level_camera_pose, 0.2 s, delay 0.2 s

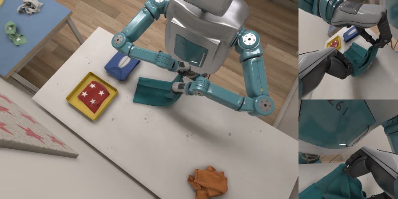R 146 1017 533, 7 100 -3, 98 -6 17, 0, tips 17 42 123, 21 57 125, 4 55 125. L 122 1017 415, 8 100 3, 93 -6 -35, 0, tips 17 -41 123, 21 -56 125, 4 -56 124. Base. Camera 1196, -4 94 35, 100 5 0
R536754383507600497598494517000t500500500i500500500m500500500 L531754354508600503593494465000t500500500i500500500m500500500 B500500500

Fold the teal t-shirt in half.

R531754383510599497599491514000t500515494i500487495m501496498 L526754353510599501594491466000t500486494i499512495m500503499
